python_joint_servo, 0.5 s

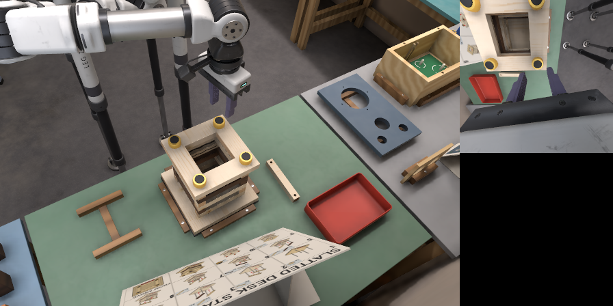R joints 65 112 -71 135 -62 88 152, 547 51 262, 0 0 -100, -98 -19 0, 42. Torso joints 660. Base. Camera 980 -242 841, -45 34 -83, 53 84 6
arm.servo_j([1.128, 1.950, -1.239, 2.347, -1.077, 1.528, 2.649])
arm.gripper.move(0.042)
torso.move(0.660)
base.move(0.000, 0.000, 0.000)

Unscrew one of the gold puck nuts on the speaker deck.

arm.servo_j([1.132, 1.941, -1.269, 2.366, -1.102, 1.505, 2.665])
